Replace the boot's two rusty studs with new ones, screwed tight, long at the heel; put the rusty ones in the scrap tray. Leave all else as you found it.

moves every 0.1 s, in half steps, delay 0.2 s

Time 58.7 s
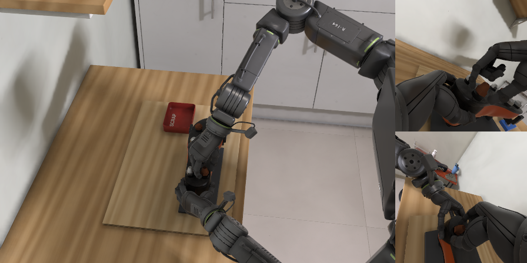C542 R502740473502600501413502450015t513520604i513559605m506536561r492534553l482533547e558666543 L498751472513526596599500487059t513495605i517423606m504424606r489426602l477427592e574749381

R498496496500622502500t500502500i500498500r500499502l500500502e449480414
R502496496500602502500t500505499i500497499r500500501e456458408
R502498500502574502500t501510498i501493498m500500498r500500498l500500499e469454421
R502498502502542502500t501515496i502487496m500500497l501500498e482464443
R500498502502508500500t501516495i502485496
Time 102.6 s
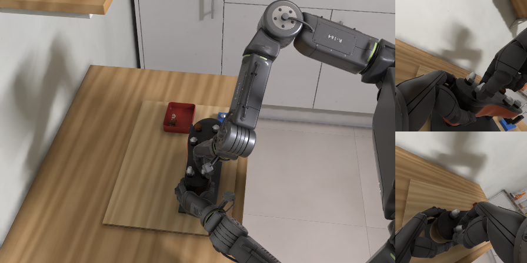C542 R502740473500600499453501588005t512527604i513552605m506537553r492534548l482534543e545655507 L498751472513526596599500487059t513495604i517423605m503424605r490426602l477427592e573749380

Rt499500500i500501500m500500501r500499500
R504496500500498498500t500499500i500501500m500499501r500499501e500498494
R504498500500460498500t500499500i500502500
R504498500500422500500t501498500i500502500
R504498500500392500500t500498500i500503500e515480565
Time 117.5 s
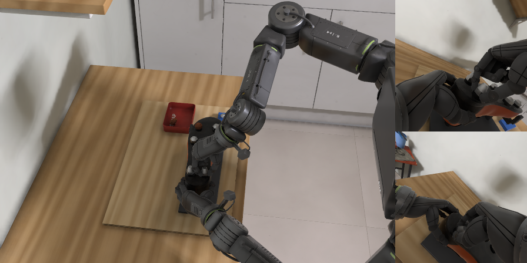C542 R502741472501600499402501521002t513529603i514550604m506537554r492534549l482533544e550668532 L498751473513526596599500487059t513495604i517423606m504424605r489426602l477427592e573749380

R504498506504640500500t502515494m500501499r500501499l500501499e477422335
R504496506504630500500e490444351 Li500514500m499508499
R506496506504614500500t502514495i501490496e497466374
R508494502502578500500t499504499i500498499e501482418 Li499511500m499505500
Rt498494502i500504501m500499501r500499501l500499501e502492456
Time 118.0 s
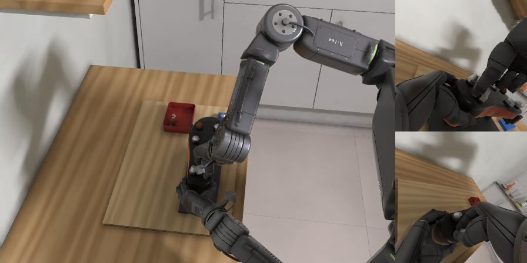C542 R501741473500600500466500594000t515534602i515544603m506538552r492536548l482535543e545654500 L498751473512525596599500487059t511498604i519426606m504426605r490428602l477427592e574750381

R508496500t498492502i499507502m500499502
Rt498492501i499508501 Lt503467496
R506498502500500498500t499494501i499508502r500500501 Lt504466495
Rt499494500i498511502m500500501r500500501l501500501
Rt500495500i498515503m500499504r500499503l500500502
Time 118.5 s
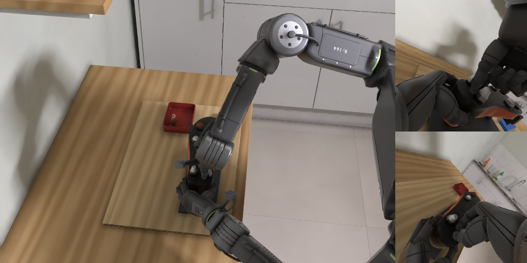C542 R501740473499600500491500600002t513526604i516545602m506537554r492535549l482534544e545653494 L498751473512525596599501488060t511498604i519426606m504426605r490428602l477427592e574750381

Rt500496500i497518503m500500505r500499504l500499503 Lt505465495
Rt500497501i496521504m500500505r500500503
Ri495521503m499500504r500500503l501499503
Ri498502500m499500503r500500503 Lt503469495i499516500m500509499
Ri501494499r500500502
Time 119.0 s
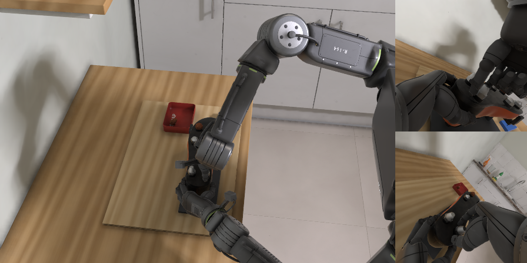C542 R502740473500600500491500600017t512521604i513564606m506537560r492534552l482533547e545652494 L498751472512526596599500487059t514496605i518423606m503424606r489426602l477427592e573749380

Ri501492500m500500501r500500502l500500501
Ri501495500l500500501
Ri500497500 Lt500470495
Rl500500501
R504498502500482500500e499500514
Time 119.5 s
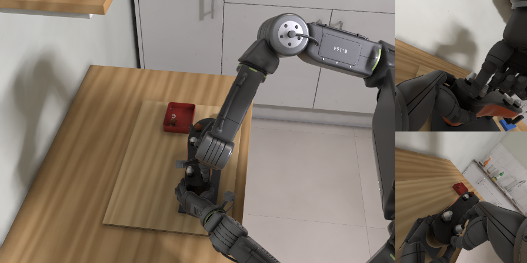C542 R502740473500600500491500600016t512520605i513560606m505536562r492534556l482532549e545652494 L498751472513526596599500487059t514495605i517423606m503424606r489426602l477427592e573749380

R504498502500458500500
R502498502498422500500
R502500502498392500500e513482571
R504500500498370500500e513506615
R504498500500362500500e518524641 Lt499470495
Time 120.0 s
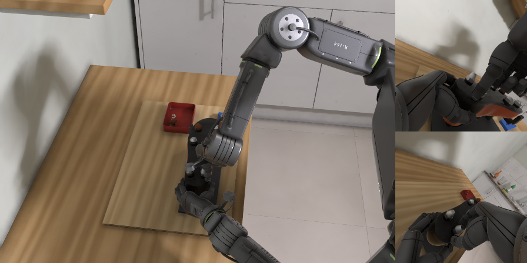C542 R502740473500600500445500584015t512520605i513559606m505536562r492534556l482532550e547649501 L498751472513526596599500487059t514495605i517423606m503424606r489426602l477427592e573749380

R504498500498362500500e526548655
R502498502498364502500e538560652
R502498502498380502500e541560630
R502496504500404504500
R500498502500438502500
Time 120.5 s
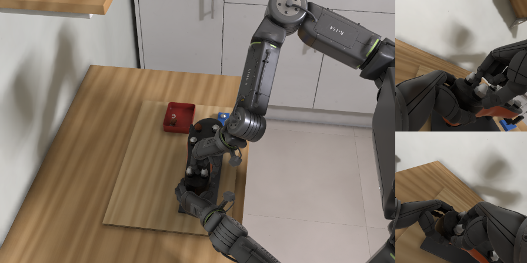C542 R502740473501600500400501508015t512520605i512558605m505536562r492534556l482532550e552658531 L498751472513526596599500487059t513495605i517423606m503424606r489426602l477427592e573749380

hold
R502500500498490500500
Rt500502500i500498500
Rt500506500i500494500
hold
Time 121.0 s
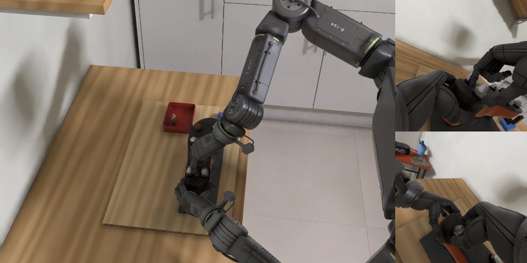C542 R502740473500600500402500481015t512520605i513559605m505536562r492534556l482532550e556660537 L498751472513526596599500487059t513495605i517423606m503424606r489426602l477427592e573749380

Rt500505500i500494500
Rt500505500i500498500
Rt500502500i500498500
Rt501509497i502489497r500500499
Rt502518493i503480492m500500498r500500497l500500498
R502498500500502500500t503526488i505473487m500500497l501500498
R502498500500522500500
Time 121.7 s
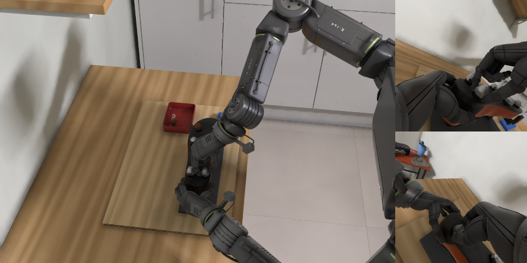C542 R502740473500600500402500481005t512527604i513553606m505536562r492534555l482532550e556660537 L498751472513526596599500487059t513495605i517423606m503424606r489426602l477427592e573749380

R502498500500550500500t503526489i505474488m500500497r500500498l501501498
R502498498500570500500r500500498
R502498498500580500500m500500497r500500498l500500498e468506447
R502500500502582500500t506526489r500500498l500500498e467496435
R502498500502582500500t509526489m500500497r500500498e469474419
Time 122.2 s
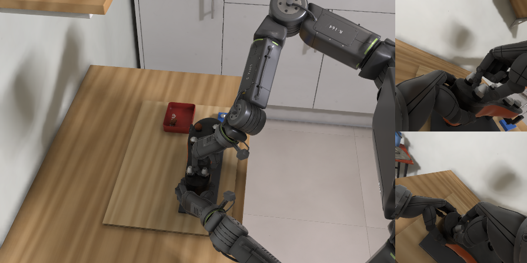C542 R502740473500600499401500516004t508528604i514552605m505537557r492534551l483533546e552662532 L498751472513526596599500487059t513495605i517423606m503424606r489426602l477427592e573749380

R504498500502582500500e474458405
R504498502502582500500t513526489m500500498r500500498l500501498e480458403
R504498502502562500500
Rt516526488m500501498r499501498
R504498502500512500500
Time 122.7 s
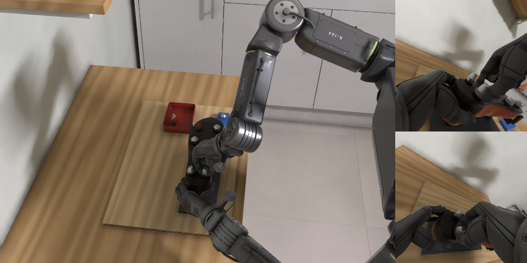C542 R502740473500600500427500568003t504528603i515550605m505537554r492534549l482534544e547655514 L498751472513526596599500487059t513496605i517423606m503424606r489426602l477427592e573749380

Rt519526488l500501499
hold
R502498500500500500500
Rt520527488r500501499
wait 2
R502498500500500500500
